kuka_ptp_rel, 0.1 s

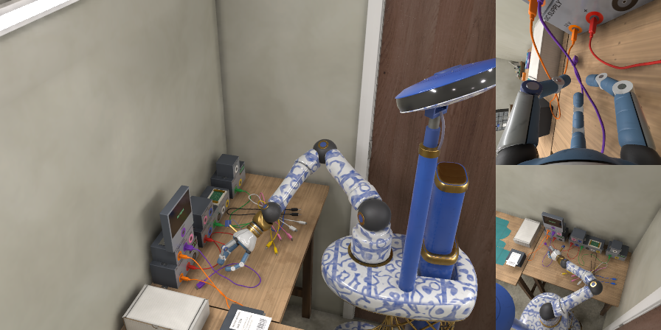R joints 59 74 71 125 31 -13 69, 572 143 895, 58 65 -50, -34 -37 -87, 28, tips 0 -22 146, 19 11 146, -19 11 147. Torso joints 508. Base. Camera 140 1453 2189, 20 -82 -54, -98 -21 -4

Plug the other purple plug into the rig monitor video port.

PTP_REL {A1 -0.23, A2 0.54, A3 -0.20, A4 -0.25, A5 -0.30, A6 -0.17, A7 -0.15}
GRIP(20.1)
SET_thumb({thumb_x 0.0, thumb_y 0.9, thumb_z 0.0})
